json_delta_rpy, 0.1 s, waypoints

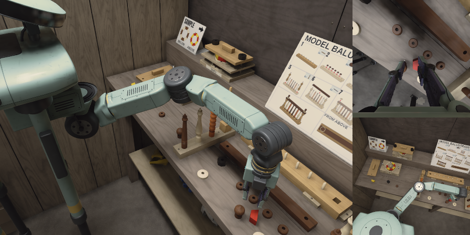R 566 -507 82, 5 6 -100, 62 -79 -2, 32. Base. Camera 113 -821 763, 41 68 -61, 86 -51 0

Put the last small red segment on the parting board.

{"arm": {"position": {"x": -5.4, "y": -22.3, "z": -12.8}, "rotation": {"roll": -0.6, "pitch": -0.3, "yaw": -0.3}}, "base": {"forward": -0.6, "left": 0.3, "turn_left": 0.0}}
